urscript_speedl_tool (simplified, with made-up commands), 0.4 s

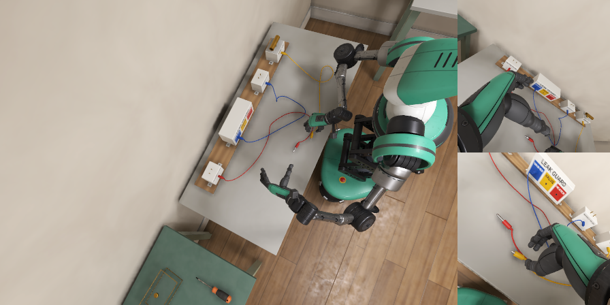R 184 1341 514, -2 100 -4, -96 0 29, 25, tips 15 27 125, 24 67 126, 7 67 126, -10 41 66, -21 39 59. L -14 1042 242, 4 36 93, 97 -25 5, 96, tips 15 12 123, 21 -106 124, 4 -106 125, -13 -107 122, -28 -104 102. Base. Camera 1402, -19 94 29, 98 20 0

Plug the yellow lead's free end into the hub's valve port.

right: speedl(in_tool([0.000, 0.000, 0.062, 0.02, 0.02, 0.00]), a=5)
right: rq_move(189)
right: set_thumb([0.000, 0.000, 0.000])
right: set_index([0.000, 0.000, 0.000])
right: set_middle([0.000, 0.000, 0.000])
right: set_ring([0.000, 0.000, 0.000])
right: set_little([0.000, 0.000, 0.000])
left: speedl(in_tool([0.000, 0.000, 0.000, 0.00, 0.00, 0.00]), a=5)
left: rq_move(0)
left: set_thumb([0.000, 0.000, 0.000])
left: set_index([0.000, 0.000, 0.000])
left: set_middle([0.000, 0.000, 0.000])
left: set_ring([0.000, 0.000, 0.000])
left: set_little([0.000, 0.000, 0.000])
set_base([0.000, 0.000, 0.000])
